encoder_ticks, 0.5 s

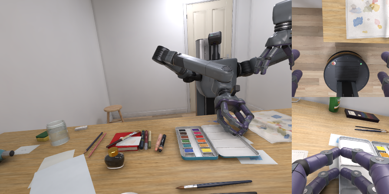R joints -46 136 42 110 -135 53 -8, 769 -234 35, 87 -17 -46, -7 -97 22, 0, tips 22 -7 175, 22 9 175, -22 8 175, -22 -11 175. L joints 120 40 -91 90 -66 108 -36, 527 92 207, 0 0 -100, 0 -100 0, 151, tips 22 88 176, 22 -88 176, -22 -88 176, -22 88 176. Torso joints 314. Camera 1244 -528 298, -97 -7 -22, -5 99 -11
1530,3594,2528,3296,508,2653,1962,0,22,-7,175,22,9,175,-22,8,175,-22,-11,175,3413,2503,1016,3070,1294,3278,1634,151,22,88,176,22,-88,176,-22,-88,176,-22,88,176,314

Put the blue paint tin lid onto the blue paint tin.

1558,3516,2535,3304,542,2581,1972,0,22,-4,175,22,5,174,-22,4,173,-22,-5,174,3413,2503,1016,3071,1294,3278,1634,151,22,88,176,22,-88,176,-22,-88,176,-22,88,176,314
